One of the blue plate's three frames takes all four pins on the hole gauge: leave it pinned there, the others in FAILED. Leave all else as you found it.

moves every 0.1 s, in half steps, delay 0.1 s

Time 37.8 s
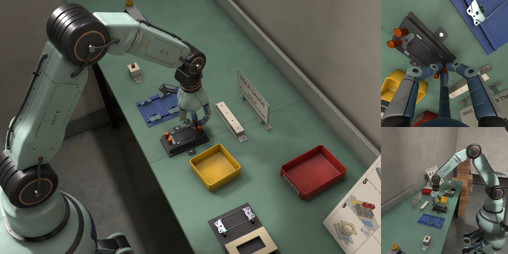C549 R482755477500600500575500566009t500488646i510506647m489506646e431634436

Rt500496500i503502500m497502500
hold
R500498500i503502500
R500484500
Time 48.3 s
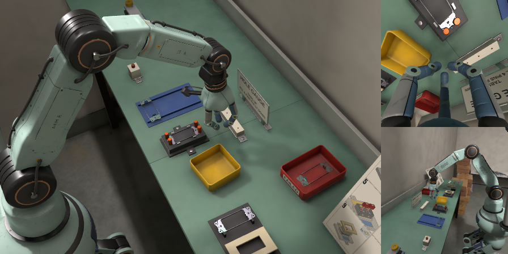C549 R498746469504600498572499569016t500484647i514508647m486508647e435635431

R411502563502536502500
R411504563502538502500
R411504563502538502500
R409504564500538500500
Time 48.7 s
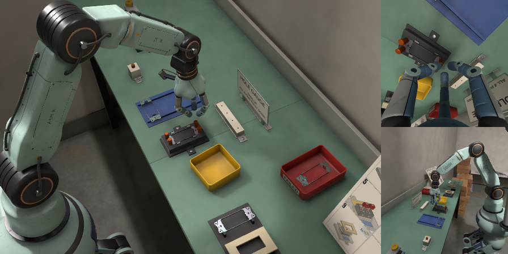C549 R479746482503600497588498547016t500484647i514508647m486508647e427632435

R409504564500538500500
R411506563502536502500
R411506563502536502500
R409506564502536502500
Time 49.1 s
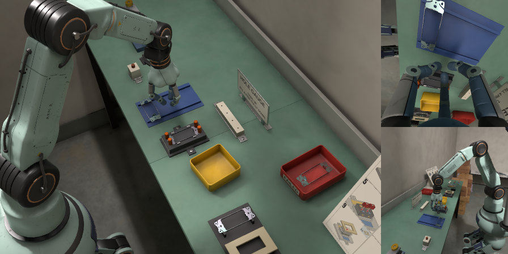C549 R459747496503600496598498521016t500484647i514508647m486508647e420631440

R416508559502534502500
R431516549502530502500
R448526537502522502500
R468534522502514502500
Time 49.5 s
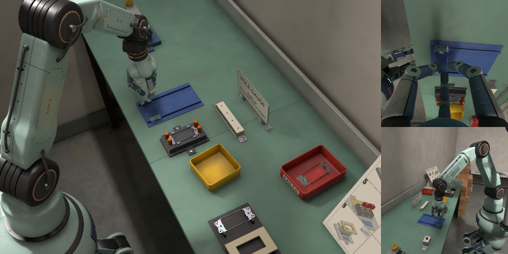C549 R442750507502600496600498498016t500484647i514508647m486508647e416632446

R489538509
R498524502
R500508500500500500500
hold
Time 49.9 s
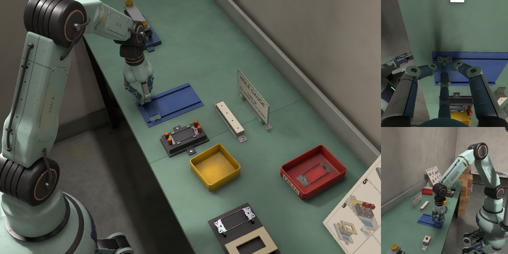C549 R440756509502600497600498493016t500484647i514508647m486508647e416635451

hold
R502508500
R502518498
R500522498
R500520500
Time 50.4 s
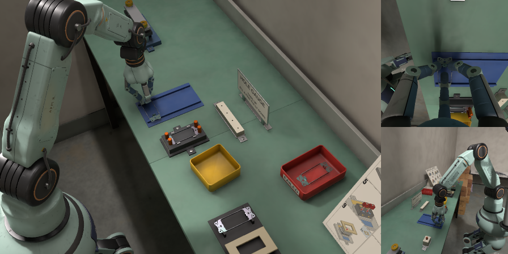C549 R440758509502600497600498494016t500484647i514508647m486508647e416635452

hold
hold
R500500498t500505500i495497500m505497500
hold
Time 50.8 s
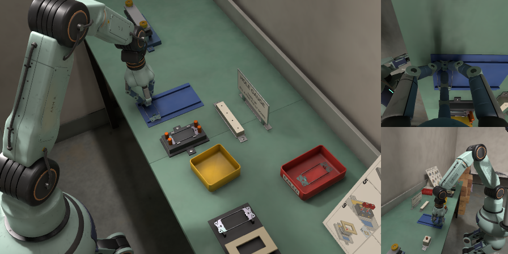C549 R440761509502600497600498494016t500484647i514508647m486508647e417637453

Rt500505500i495497500m505497500
Rt500505500i495496499m506497499
Rt500505500i495497499m505497499
Rt500502500i498499499m502499499
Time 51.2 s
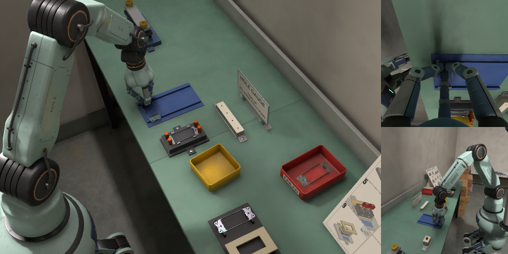C549 R440761509502600497600498494004t500490647i509505647m491505647e417637453

Rt500503497i494498496m506497496
Rt500504497i493497496m507496496
R500498500m507496496
R500482500i494498497
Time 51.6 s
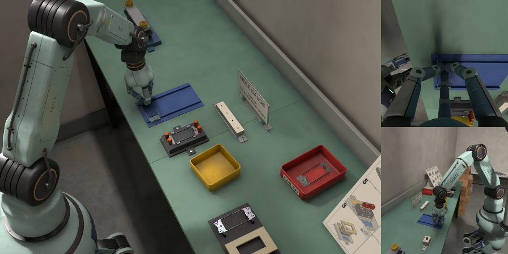C549 R440761509502600497600498494001t500491646i507504646m492505647e417637453

R502462500
R509442493500496500500
R520432485500492500500
R541448473500484500500
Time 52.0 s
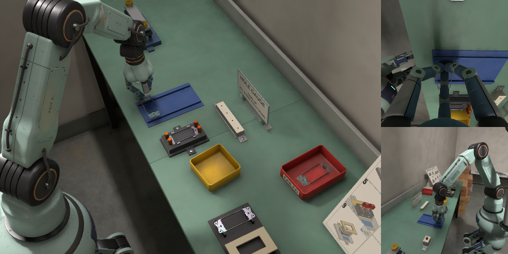C549 R440753508502600497600498495001t500491646i507504646m492504647e415633449

R560474460498476500500
R576492448498470500500
R586496443500468498500
R587498439500466498500
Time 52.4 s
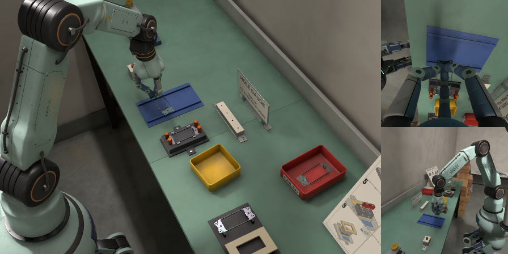C549 R452746500502600497599499512001t500491646i507504646m492505647e417630442

R587500439498466498500
R589500439498464498500
R589498439500464500500
R587498439500464500500
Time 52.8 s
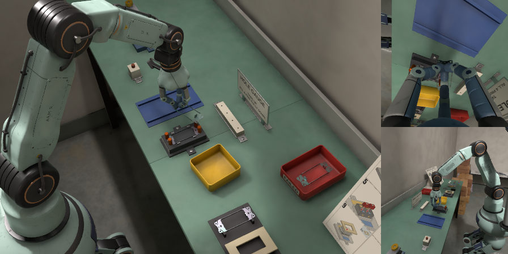C549 R472746487503600498593498537001t500491646i507504646m492505647e423630437

R589500439498464498500i495499498m506495496
R589502439498464498500
R587502441500466498500
R589502439500464498500
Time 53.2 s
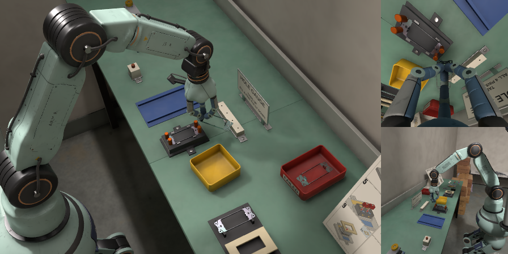C549 R491746474503600499580499560001t500491646i507504647m492504647e431633433

R587504439498464498500
R589504439498464498500
R589506439500464498500
R589508439500464498500
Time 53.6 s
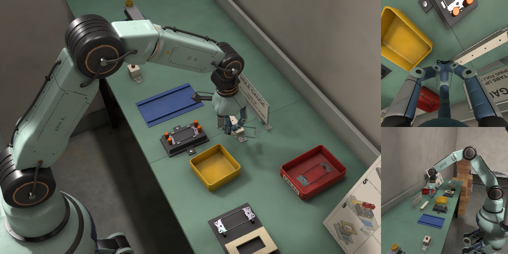C549 R510746461503600500562498579001t500491646i507504647m492504647e441639429

R589508439498464498500
R589508439498466498500
R587508439500466498500
R587508439500464498500
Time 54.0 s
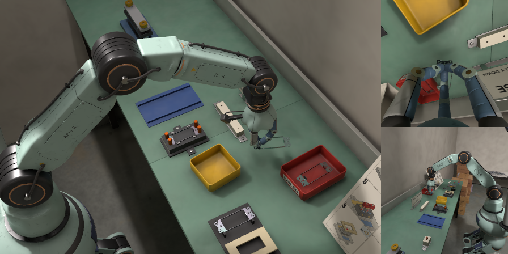C549 R530748448503600500539498592001t500491646i507504647m492504647e452648425

R589508439500464498500
R586508443500466498500
R582508446500468498500
R561506456500476498500
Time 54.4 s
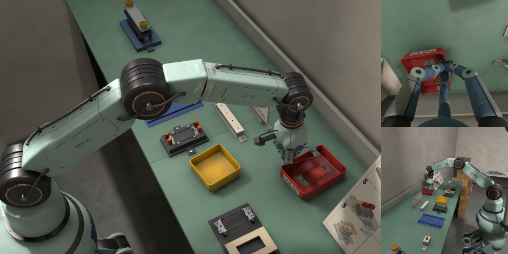C549 R549750435503600502513498599001t500491646i507504647m492504647e464663419

R539504471500484498500
R519500488
R506500497
hold
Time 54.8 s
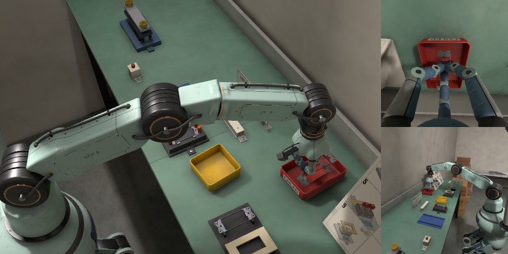C549 R558751428503600502500498600001t500491646i507504647m492504647e471675416

hold
R502518500500496498500
R502536500500494498500t500503499i496500499m505497497
R500542500500494500500t500501499i499500499m502499499
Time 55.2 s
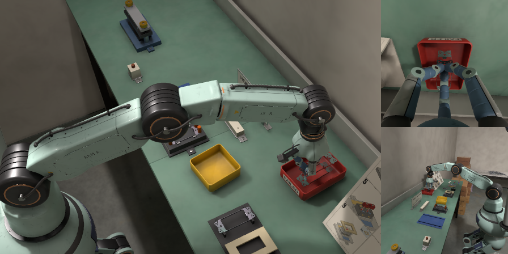C549 R559753428504600502498498600001t500491646i507504647m492504647e471675416

R500534502t500499500i501500500m499500500
R500522500t500497500i503502500m497501500
R500508500500500498500t500495500i504503500m496502500
hold
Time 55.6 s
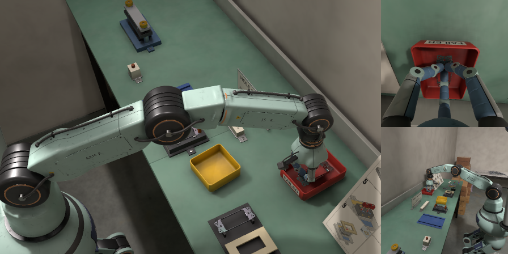C549 R559760428504600502496498600006t500489646i509505647m490505647e472678416

Rt500498500i503502500
hold
hold
R500480500m500501499
R498456500t500499500
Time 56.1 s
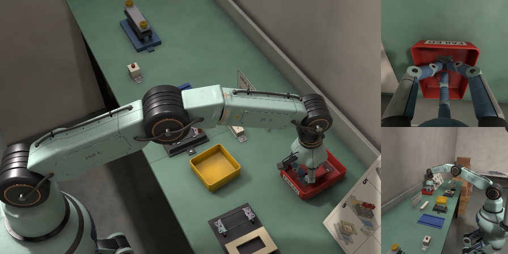C549 R559759428505600502496498600012t500486646i512507647m487507647e471677416

R492436499
R481426496500500502500t500494500i505503500m495503500
R457424493t500484500i514508500m486508500
R431426492498500504500
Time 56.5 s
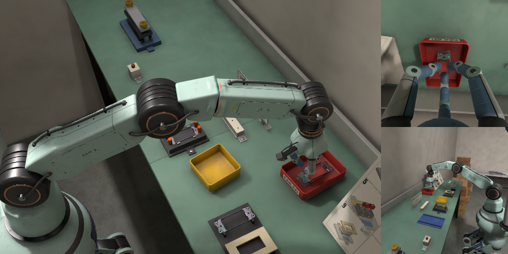C549 R557747428504600502496498600015t500484646i513508647m486508646e469670416

R414424490497500506500
R412424489497500506500
R430440490
R453460494498500504500
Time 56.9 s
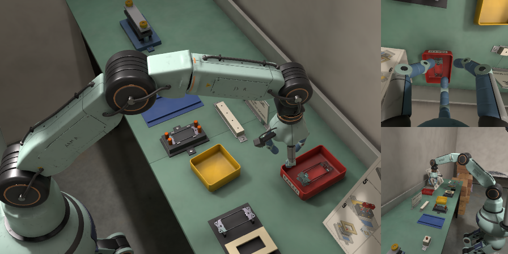C549 R540731426502600501497499600044t500470646i526515647m474515646e455648415

R478482499
hold
R500500500
hold
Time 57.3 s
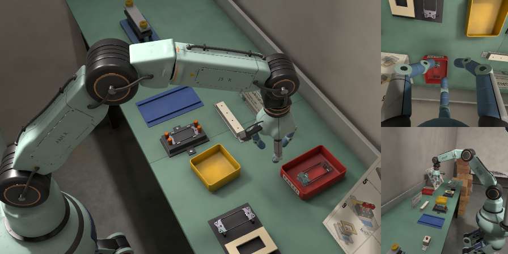C549 R534725425500600500497500600045t500470646i526515647m474515646e449642415

hold
hold
hold
hold
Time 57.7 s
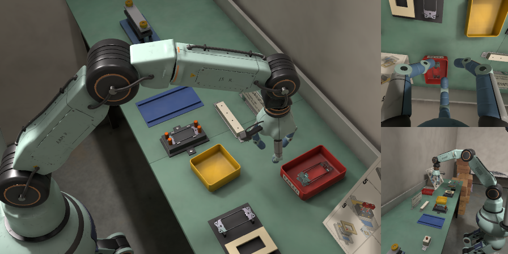C549 R534725425500600500497500600045t500470646i526515647m474515646e449642415

hold
hold
hold
hold
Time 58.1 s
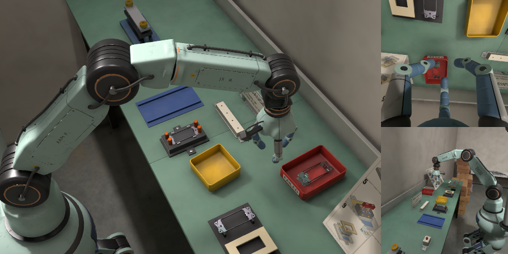C549 R534725425500600500497500600045t500470646i526515647m474515646e450642415

done
